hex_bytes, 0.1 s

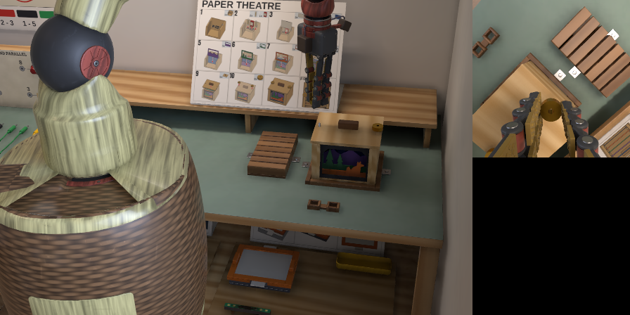R 160 701 1411, -1 100 -1, -54 0 84, 23. Base. Camera 1708, -3 52 85, 100 5 0

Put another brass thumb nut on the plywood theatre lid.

7D87F483D8058027C8FF7800800800
